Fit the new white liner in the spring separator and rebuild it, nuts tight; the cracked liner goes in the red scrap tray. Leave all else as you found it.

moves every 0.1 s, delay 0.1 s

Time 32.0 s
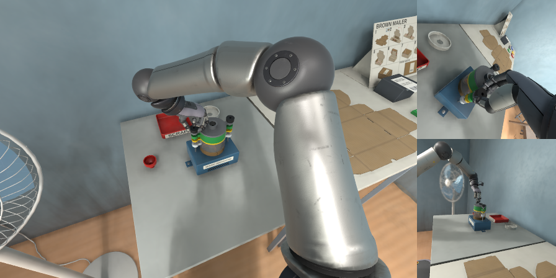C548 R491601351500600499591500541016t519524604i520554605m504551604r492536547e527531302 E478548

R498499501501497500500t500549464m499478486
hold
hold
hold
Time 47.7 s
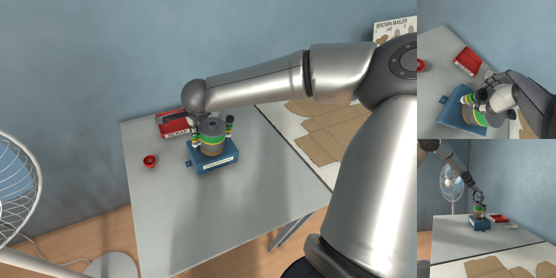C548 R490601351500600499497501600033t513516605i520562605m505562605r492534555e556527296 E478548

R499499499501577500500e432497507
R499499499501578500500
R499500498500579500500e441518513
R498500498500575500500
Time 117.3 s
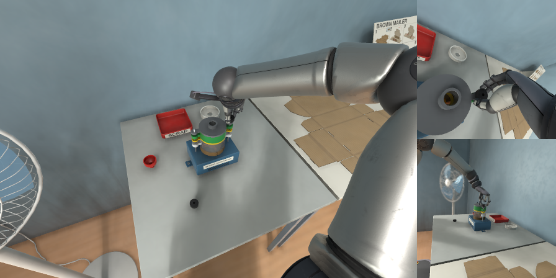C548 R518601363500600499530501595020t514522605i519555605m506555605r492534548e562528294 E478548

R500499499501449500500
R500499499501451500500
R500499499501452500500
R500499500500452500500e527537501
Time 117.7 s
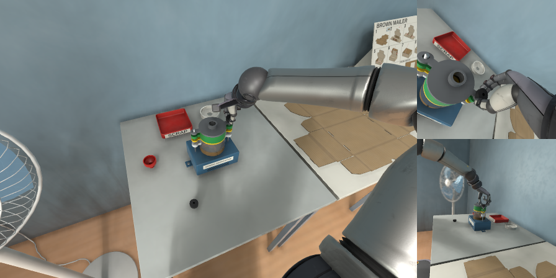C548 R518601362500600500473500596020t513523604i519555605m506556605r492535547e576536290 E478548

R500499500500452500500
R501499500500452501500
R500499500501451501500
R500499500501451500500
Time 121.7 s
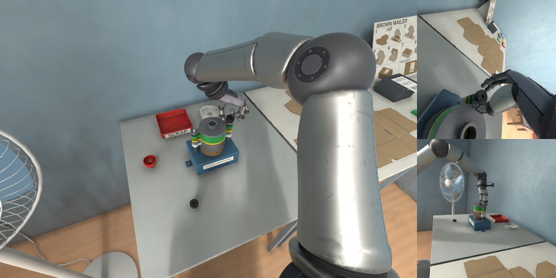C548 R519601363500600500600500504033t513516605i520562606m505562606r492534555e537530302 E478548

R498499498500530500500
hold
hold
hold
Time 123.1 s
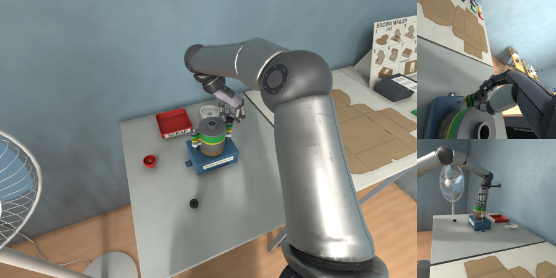C548 R518601362500600500595500468021t513521604i520554605m505554606r492534554e531537306 E478548

R499499499500466499500i498490497m499490496e514483489
R499499499500446499500t502520494r500500498
R499498499500433500500r500500498e538471478
R499498499500428500500t501520494r500500498
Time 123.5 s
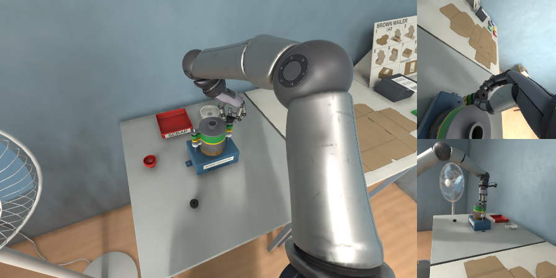C548 R518601363501600500600499504019t513522604i519554605m504554605r492534552e534532304 E478548

R499499499500426500500e554481476
R499499499500426500500r500500498
R499499499500426500500e565501479
R499499498500430500500
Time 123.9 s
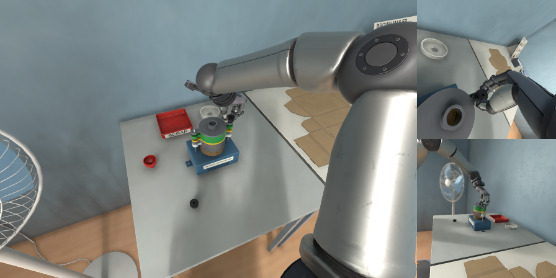C548 R518601363500600500565500576019t514522604i519554605m504553605r492534549e549525296 E478548

R499499498500437500500r500501498e560519485
R499499498501444500500
R499499499501449500500t499520493i499489496
R499499499501451500500e540533495
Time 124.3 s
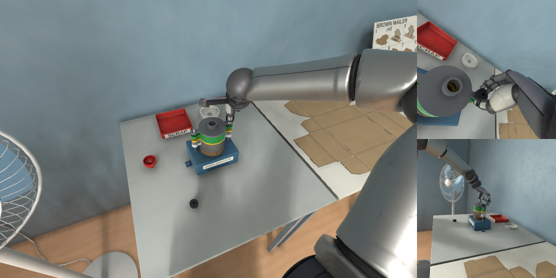C548 R518601362500600500501500600019t514523604i520555606m504554605r492535547e568530291 E478548

R499499499500451500500t498519494r500501499
R500499499500451500500
R500499499501451499500
R500499499501451500500
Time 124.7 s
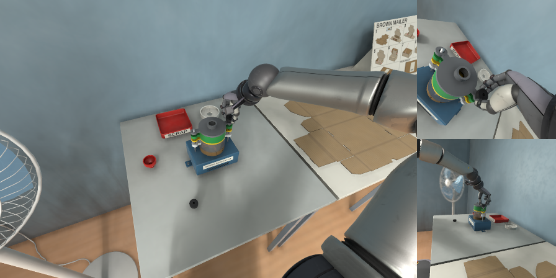C548 R518601362500600499449501586019t512523604i520554605m504554605r492536546e580540290 E478548

R500499499501451500500
R500499500500450500500
R500499500500448500500
R500499500500443500500
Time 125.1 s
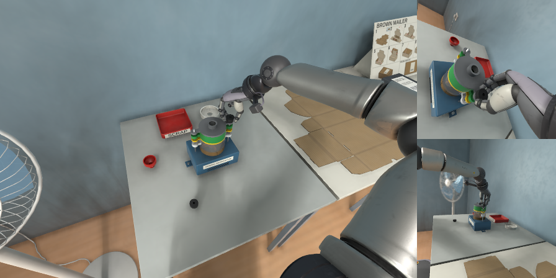C548 R518601362501600499412501548019t512523604i520554605m504554605r492536546e583550293 E478548

R500499499501437500500
R500499499501431501500
R499499500500427501500
R499499499500438501500
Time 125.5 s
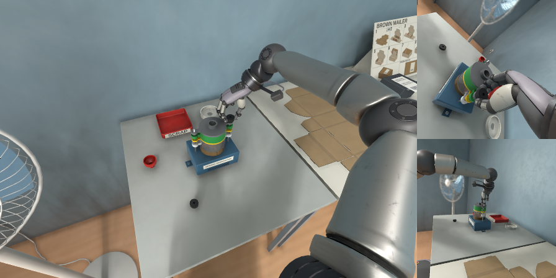C548 R518601362501600500402501481019t512523604i520555605m504555605r492536546e574552302 E478548

R498499499500459501500
hold
hold
hold
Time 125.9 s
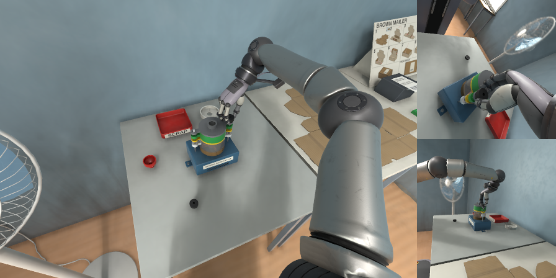C548 R518601362499600500420499440019t512523604i520555605m504555605r492536546e560554310 E478548

R499499499500499499500
hold
hold
R499499499500503499500t501514496i498491498m500492497
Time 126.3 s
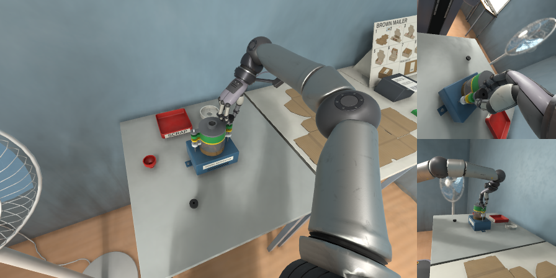C548 R518601362500600500421500439019t512523604i520555605m504555605r492536546e559554310 E478548

R499499499500510499500t500505499i499497499m500497499
R499499499500529500500t500499500i500501500m500501500e530499486
R500499500501549500500t500499500i500502500m500502500
R500499500501563500500t500498500i500503500m500504500
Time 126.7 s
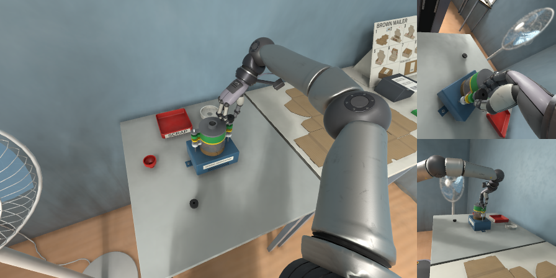C548 R518601362501600500412501453022t512521605i520556605m504556606r492536546e562554309 E478548

R500499499500568501500t500497500i500504500m500504500
R499498498500564502500t500496500i500505500m500506500r500499504
R498498498501557502500i500505500m501504500r500499505e531495472
R497498499501552502500i500502500r500499506
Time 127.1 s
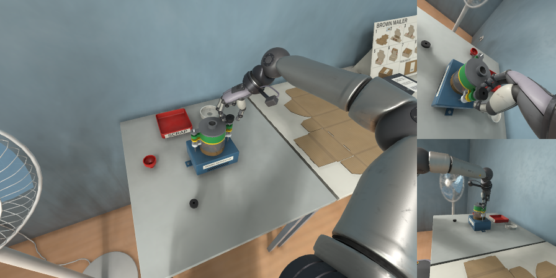C548 R518601363502600500403502523031t512518605i520561605m504561606r492535548e578552298 E478548

R497498499501549502500r500499505
R498499499500549501500r500499504
R499499499500549501500e493469488
R499499499500549501500
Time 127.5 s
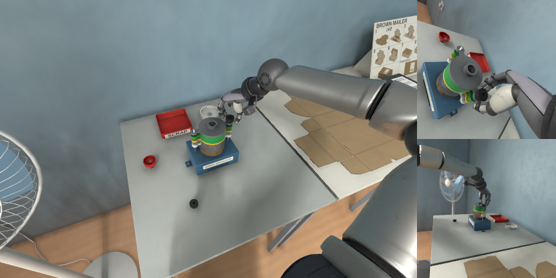C548 R518601362501600500430501571033t512517605i520562605m505563606r492534554e583548292 E478548

R499498500501549501500
R499498500501549501500e467460497
R500499500501550500500
R500499500501553500500
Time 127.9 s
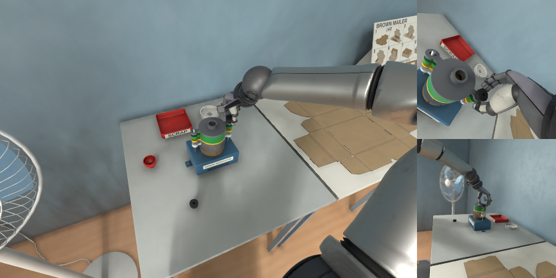C548 R518601362501600500476501597033t512517605i520562605m505563606r492534555e576535290 E478548

R500499500501557500500e449473509
R499499500501563500500
R499499500501568501500
R498499499501572500500e437497520
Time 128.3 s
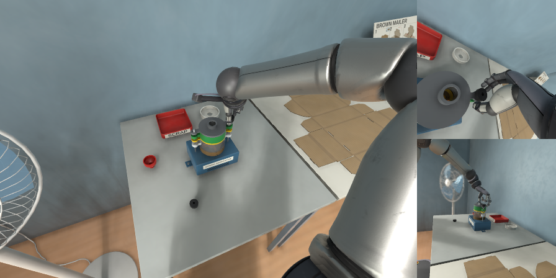C548 R518601363501600499539500592033t512517605i520562605m505563606r492534555e561525292 E478548

R498499499501573500500
R498499498501573500500
R498500498501573500500e451525525
R498499498500573500500
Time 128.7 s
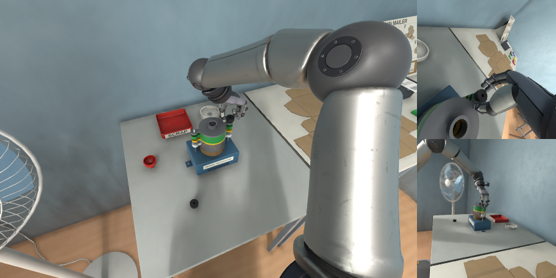C548 R519601363500600500594500535033t512517605i520562605m505563606r492534555e541526298 E478548

R498500498500570500500
R498499499500551500500
hold
hold
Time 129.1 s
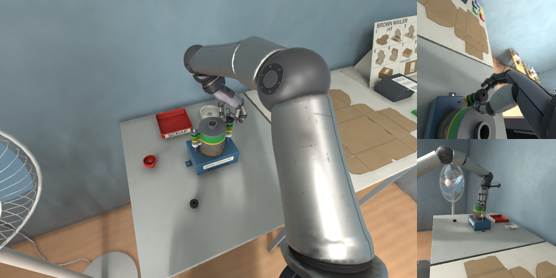C548 R518601362500600500594500466033t512517605i520562605m505563606r492534555e529535305 E478548

hold
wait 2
Rt501505500i500494500m500494500
hold
Rt500505500i500494500m500494500
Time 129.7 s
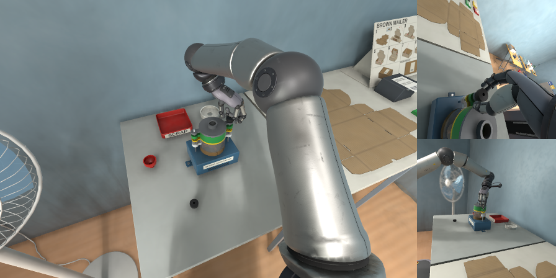C548 R518601363500600500592500461031t512518605i520561605m505562606r492534555e528537306 E478548

Rt500505500i500494500m500494500
Rt500499500i500494500m500496500
Rt501504499i499497499m500497498
Rt501512497i498495498m500494497r500500498
Rt502520494i498492497m500492496
R499499499500488500500t502520493m500491496r500500497e507494497
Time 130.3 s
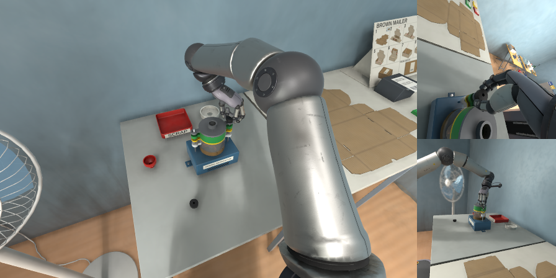C548 R518601363500600500592500461021t513521605i520555605m505555605r492534555e528537306 E478548

R500499498500465500500t502520493i499490497m499490496
R500498498500444500500t502519494r500500498e526470481
R500498498500430500500r500500498
R500498498500425500500r500500498e544470474
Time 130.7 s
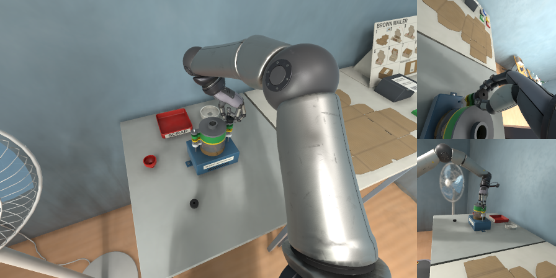C548 R518601363500600500599500489019t513523604i520554605m505555605r492534552e532532304 E478548

R500498498500424500500
R500498498500424500500r500500498e560487476
R500499498500424500500
R499499498500427500500t499520493r500501498e568510482
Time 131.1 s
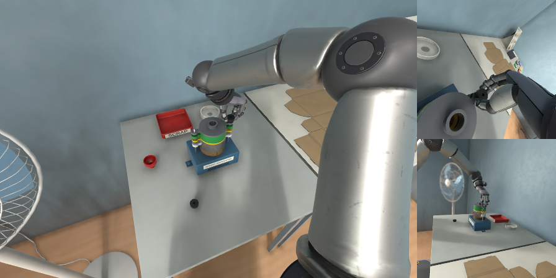C548 R519601363500600500575501566019t514522604i520554605m504554605r492534550e547524295 E478548

R499499498501434500500
R499499498501441500500
R500498499501446500500e550530492
R500498499500449500500t499519494r499501499
